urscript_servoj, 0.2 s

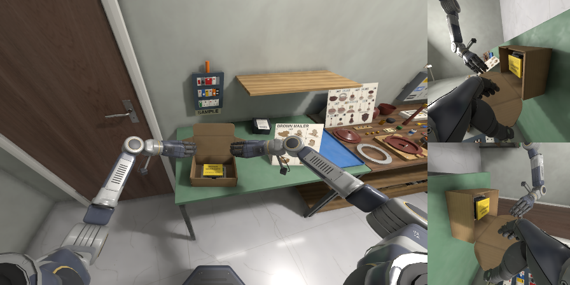R joints 54 66 -87 79 116 -44 -126, 606 -141 162, 76 26 -59, -32 95 0, 85, tips 15 -3 124, 21 97 126, 4 97 125, -12 97 122, -28 98 106. L joints 43 43 -51 79 83 -67 -121, 607 142 161, 77 -25 -59, 31 95 0, 85, tips 15 3 124, 21 -96 126, 4 -96 126, -12 -98 122, -27 -95 107. Torso joints 582. Base. Head 0 43. Camera 117 0 668, 73 0 -68, 0 -100 0
servoj([0.9381, 1.1572, -1.5260, 1.3786, 2.0257, -0.7605, -2.2075]) # right
rq_move(29) # right
set_thumb([0.015, -0.003, 0.124]) # right
set_index([0.021, 0.097, 0.126]) # right
set_middle([0.004, 0.097, 0.125]) # right
set_ring([-0.012, 0.097, 0.122]) # right
set_little([-0.028, 0.098, 0.106]) # right
servoj([0.7585, 0.7565, -0.8913, 1.3791, 1.4459, -1.1726, -2.1159]) # left
rq_move(30) # left
set_thumb([0.015, 0.003, 0.124]) # left
set_index([0.021, -0.096, 0.126]) # left
set_middle([0.004, -0.096, 0.126]) # left
set_ring([-0.012, -0.098, 0.122]) # left
set_little([-0.027, -0.095, 0.107]) # left
set_torso([0.582])
set_base([0.000, 0.000, 0.0000])
set_head([-0.0009, 0.7487])

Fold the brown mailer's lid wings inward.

servoj([0.8331, 1.1658, -1.4664, 1.2464, 2.0580, -0.8092, -2.2606]) # right
set_little([-0.028, 0.097, 0.106]) # right
servoj([0.6757, 0.8245, -0.8656, 1.2566, 1.4969, -1.1557, -2.1747]) # left
set_index([0.021, -0.097, 0.126]) # left
set_middle([0.004, -0.097, 0.126]) # left
set_little([-0.028, -0.097, 0.106]) # left
set_base([0.000, 0.000, -0.0002])
